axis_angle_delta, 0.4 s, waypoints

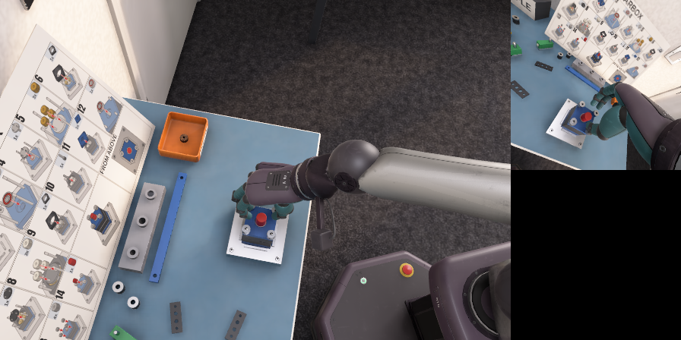R 460 -245 141, 0 0 -100, 91 -42 0, 34, tips 15 23 125, 24 71 125, 6 72 125, -10 40 66, -22 40 60. Base. Camera 584 14 925, -15 -40 -91, -97 24 6

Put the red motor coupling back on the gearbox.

position: -1.9 3.1 6.6; gripper: 7.0; thumb: 0.0 -1.9 0.0; index: 0.0 1.8 0.0; middle: 0.0 1.7 0.0; ring: 0.0 0.0 0.0; little: 0.0 0.0 0.0
base: 0.0 0.0 0.0
